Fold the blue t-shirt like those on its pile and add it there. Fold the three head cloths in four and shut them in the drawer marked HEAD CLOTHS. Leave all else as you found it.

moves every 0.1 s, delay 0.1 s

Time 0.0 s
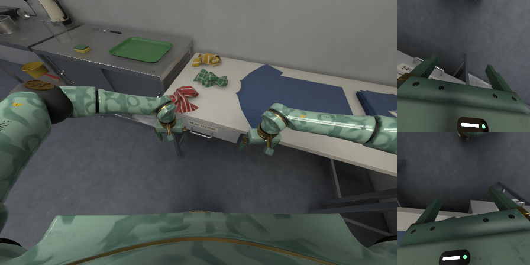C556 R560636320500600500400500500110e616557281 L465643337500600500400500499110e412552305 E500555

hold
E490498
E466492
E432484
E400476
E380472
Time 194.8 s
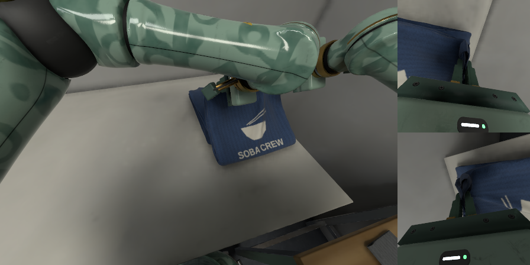C550 R558556355478564573519577439008e620547272 L512555342477564574482423561008e453515299 E500550

R493510520499500500500 L493511520499500500500e493523507
R494510520499500500500 L493511520499500500500
R494510520499500499500 L493511520499501499500
R493512520498500499500 L494511520499501499500
R493511520 L493510520498500499500
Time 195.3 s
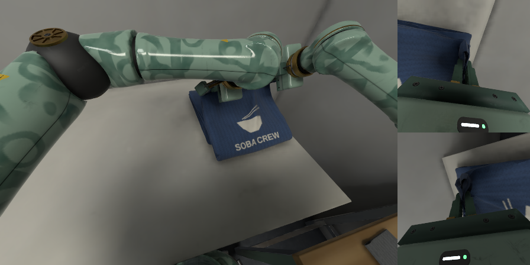C550 R555563367478567571520574436008e613551280 L509563353478566572481425563008e449526302 E500550

R494509520499501500500 L493510520
R494509520499501500500 L494510520499500499500
R493509519499500499500 L494510520499500499500
R494508516 L495508516
R496505511500500500500 L496505511499501500500
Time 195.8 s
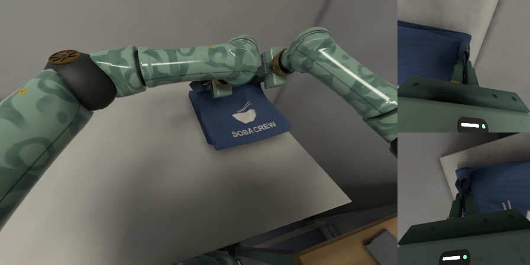C550 R551568378479569569520572434008e605552286 L505569364478569569480427566008e449532303 E500550

R499502505
R499500501500500500500 L499500501
R500499499 L500499499
hold
hold
hold
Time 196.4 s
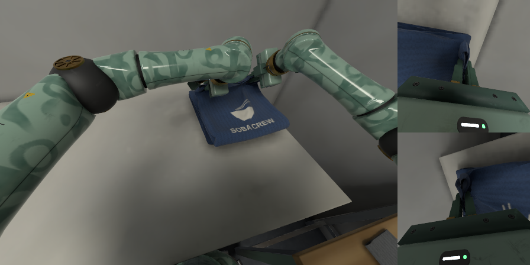C550 R551569380479569569520572434008e603553287 L504570367479569569481428566008e449532303 E500550

hold
R499501502499500500500 L499501502
R498502505 L498502505499500499500
R496504509499500500500 L496505508498500499500
R495506511498500499500 L495506510498500499500
R495508511498501499500 L496508511498500499500
R495509510498501499500 L496509511498500499500
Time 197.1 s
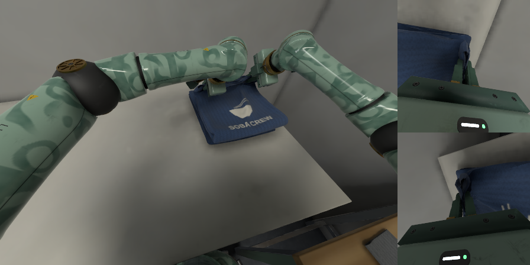C550 R549572385480571567521570432008e598553291 L503572371480571567479430568008e449534303 E500550

R496510510498500500500 L496510509498500499500
R497510509498500500500 L496511509498500499500
R497511508497500499500 L497512508497500499500
R498512506497500499500 L498512506496500498500
R498510504497500499500 L498510504497500498500
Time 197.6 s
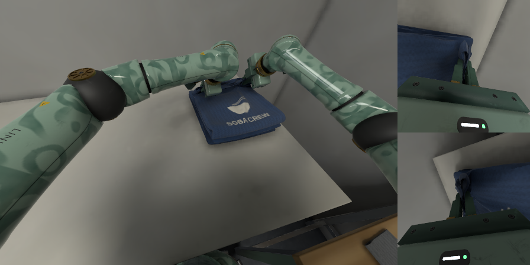C550 R547578390481575563521566428008e592554294 L501578376481575564478434571008e451538303 E500550

R499508503498500499500 L499507502498500499500
L499504501
L500501500
hold
hold
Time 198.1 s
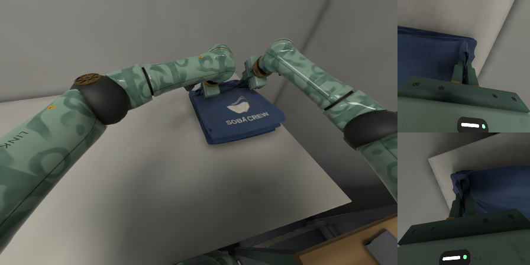C550 R547581391481576562522565427008e591554295 L501581377482577562477436573008e451539303 E500550

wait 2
R499498501 L499497501499501500500
R498497503 L498495503
R498496504499500499500 L498495504
R498495504 L499495504500500501500
hold
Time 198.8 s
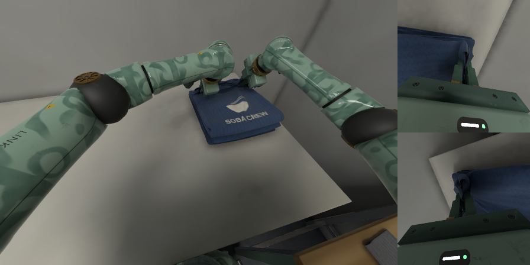C550 R546580393482577561522564426008e588553296 L500579379482577561478436574008e452538302 E500550

L499498500
hold
R500499500
hold
R500499500500500500524 L500499500500500500524
R499499502 L499500502
